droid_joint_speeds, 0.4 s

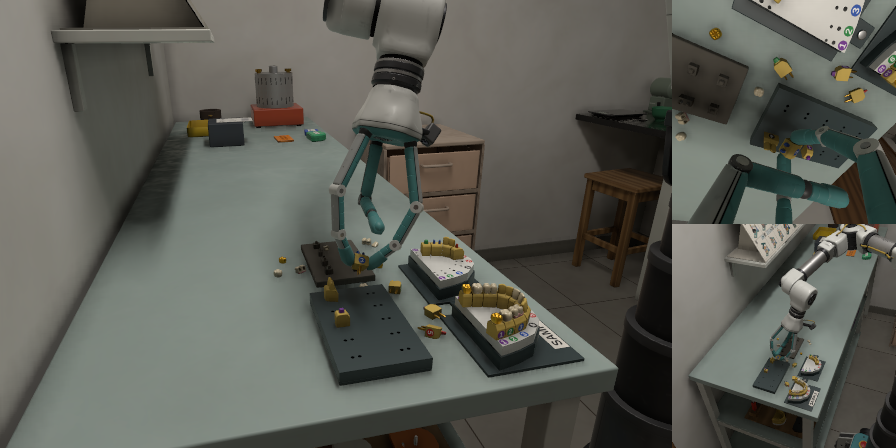R joints 91 37 -103 110 -107 59 169, 496 4 68, 26 27 -93, -3 96 27, 42, tips 0 53 154, 13 7 201, -12 7 200. Torso joints 401. Base. Camera 606 518 311, -15 -92 -36, -99 16 -1

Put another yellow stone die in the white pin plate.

[0.11, -1.05, -0.27, -0.24, 0.36, 1.05, 0.01, 0.84, 0.000, 0.000, 0.000, 0.000, 0.000, 0.000, 0.000, 0.000, 0.000, 0.004, 0.000, 0.000, 0.000]
